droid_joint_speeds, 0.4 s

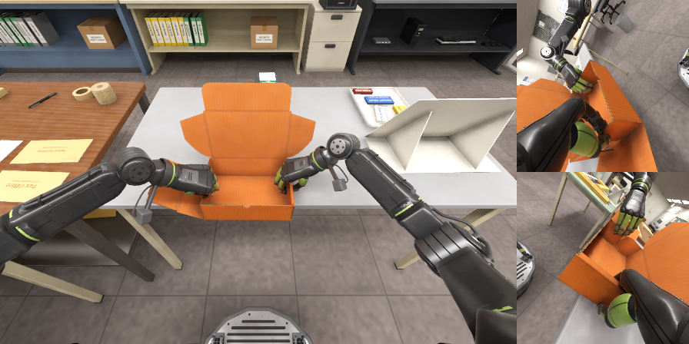R joints 42 29 -44 83 78 -74 -57, 493 -101 799, 6 3 -100, 4 100 4, 4, tips 15 44 121, 20 62 124, 4 64 123, -12 64 121, -27 65 109. L joints 44 53 -56 111 76 -53 -50, 452 149 843, 35 0 -94, -3 100 -2, 0, tips 14 -37 123, 20 -48 124, 6 -50 125, -13 -48 121, -27 -49 110. Torso joints 399. Base. Head 0 50. Camera 97 0 1364, 64 0 -77, 0 -100 0

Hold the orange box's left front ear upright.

[0.00, 0.01, 0.00, 0.02, 0.00, 0.00, 0.01, 1.00, 0.000, 0.000, 0.000, 0.000, 0.000, 0.000, 0.000, 0.000, 0.000, 0.000, 0.000, 0.000, 0.000, -0.002, -0.002, 0.04, 0.02, 0.02, 0.06, 0.01, -0.05, 0.05, 0.93, -0.013, 0.094, 0.041, 0.004, -0.054, 0.020, 0.005, -0.036, 0.013, -0.003, -0.022, 0.004, 0.000, -0.013, 0.000, 0.000, 0.000, 0.000, 0.000, 0.00, 0.00]
